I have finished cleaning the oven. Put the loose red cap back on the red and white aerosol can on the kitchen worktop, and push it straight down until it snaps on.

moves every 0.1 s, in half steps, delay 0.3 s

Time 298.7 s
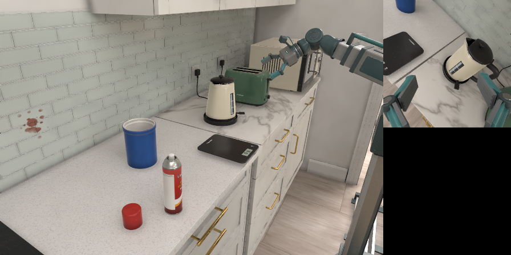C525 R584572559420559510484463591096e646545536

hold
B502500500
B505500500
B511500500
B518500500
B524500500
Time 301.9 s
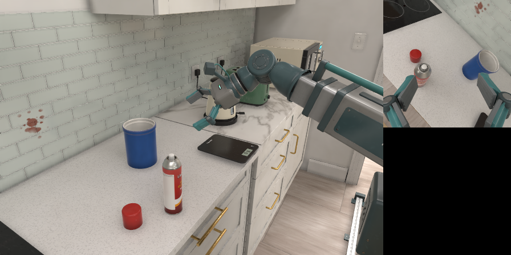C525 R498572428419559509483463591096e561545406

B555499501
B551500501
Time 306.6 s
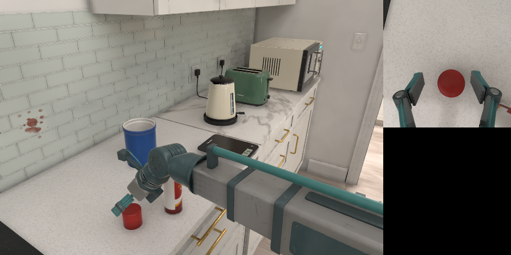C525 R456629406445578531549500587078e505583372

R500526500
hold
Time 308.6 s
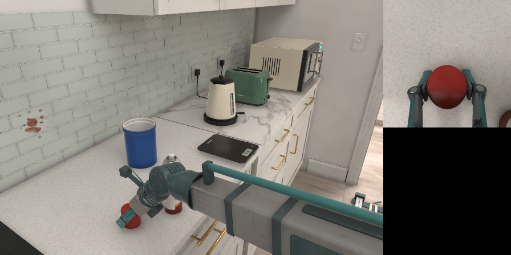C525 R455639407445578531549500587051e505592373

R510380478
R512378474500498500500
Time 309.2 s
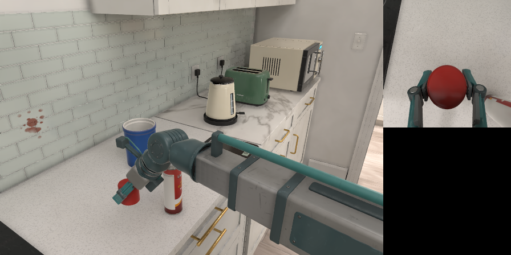C525 R457616404445578531549500587051e506572369

R521414472
R520432483
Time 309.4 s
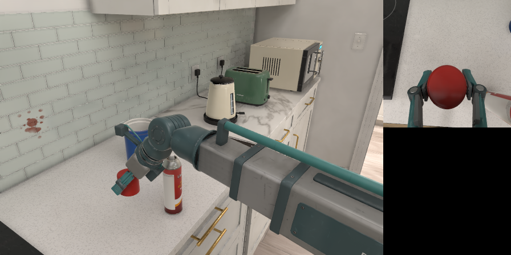C525 R458604400445578530548500588051e508564367

R516454491
hold
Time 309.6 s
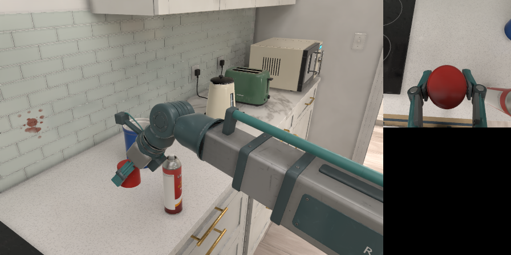C525 R460596397445578530548500588051e509557364

R504490499
hold
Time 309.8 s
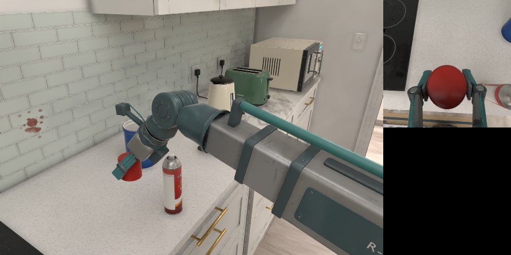C525 R462591396445578530548500588051e511552362

hold
hold
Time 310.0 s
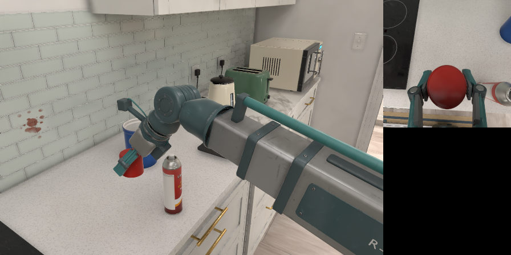C525 R463589395445578530548500588051e512550362

R514500517
R527500535
R544500555
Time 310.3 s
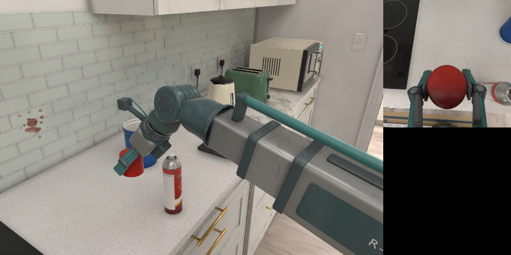C525 R463588395445578530548500588051e512549362

R553502565
R557502570
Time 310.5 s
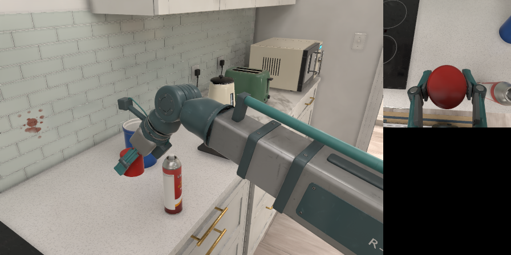C525 R463588396445578530548500588051e512549362

R560504573
R560504573
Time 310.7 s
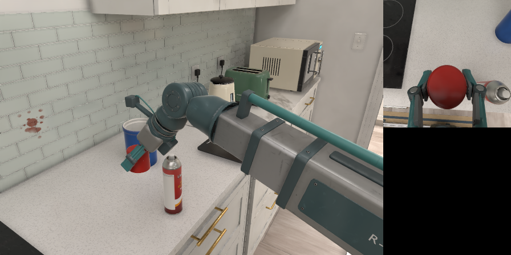C525 R466588400445578530548500588051e515549365

R558506571
R552508564
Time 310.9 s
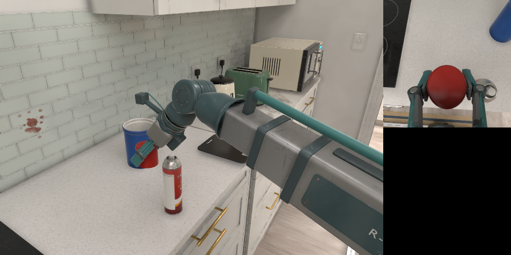C525 R472589406445578530548500588051e519549370

R543510553
R528510536
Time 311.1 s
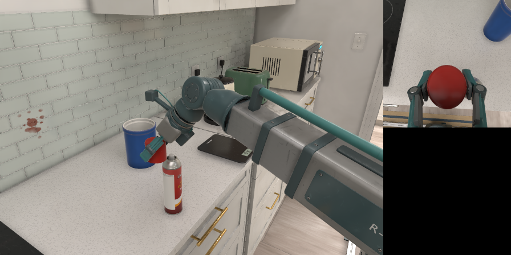C525 R477589412445578530548500588051e522550375

R518508521
R508506509
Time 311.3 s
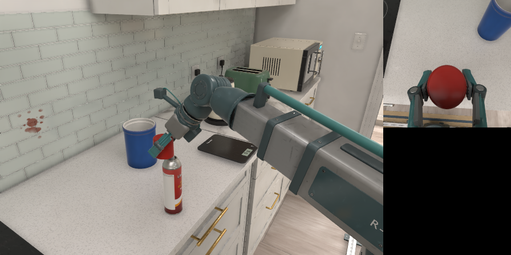C525 R481590418445578530548500588051e526550380

hold
hold
